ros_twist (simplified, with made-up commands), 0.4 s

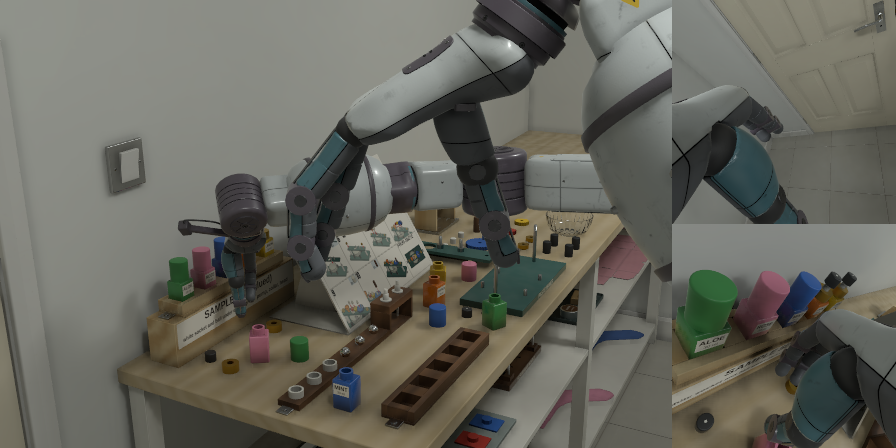R 969 -467 105, 1 0 -100, 4 -100 0, 49, tips 21 24 153, 34 93 154, 9 93 154. L 699 398 517, 0 0 -100, -100 0 0, 119, tips 21 14 152, 30 -130 154, 6 -130 154. Base. Camera 731 994 733, 4 -95 -31, -100 -3 -3

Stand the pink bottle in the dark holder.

right_twist: {linear: {x: -0.068, y: 0.089, z: -0.010}, angular: {x: 0.00, y: 0.00, z: 0.10}}
right_gripper: {position: 0.049}
right_thumb: {thumb_x: 0.000, thumb_y: 0.000, thumb_z: 0.000}
right_index: {index_x: 0.000, index_y: 0.000, index_z: 0.000}
right_middle: {middle_x: 0.000, middle_y: 0.000, middle_z: 0.000}
left_twist: {linear: {x: 0.000, y: 0.000, z: 0.000}, angular: {x: 0.00, y: 0.00, z: 0.00}}
left_gripper: {position: 0.119}
left_thumb: {thumb_x: 0.000, thumb_y: 0.000, thumb_z: 0.000}
left_index: {index_x: 0.000, index_y: 0.000, index_z: 0.000}
left_middle: {middle_x: 0.000, middle_y: 0.000, middle_z: 0.000}
cmd_vel: {linear: {x: 0.000, y: 0.000}, angular: {z: 0.000}}
